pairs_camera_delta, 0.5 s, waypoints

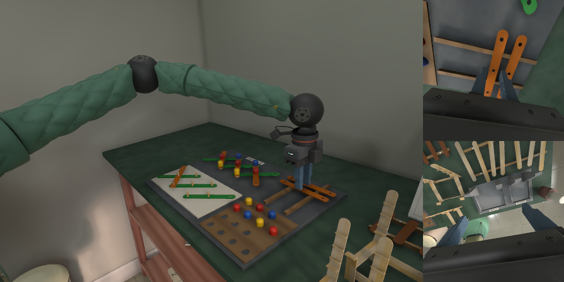R 358 79 186, 8 94 34, 55 24 -80, 110. L 257 117 731, 9 94 34, 80 -27 54, 25. Base. Camera 422, -9 -94 -34

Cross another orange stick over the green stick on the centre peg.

R: position x=+1 y=+1 z=+0 | L: position x=+1 y=+12 z=+4 rotation rx=+0.1 ry=+0.5 rz=+0.2 | base forward=+0 left=+0 turn_left=+0.0
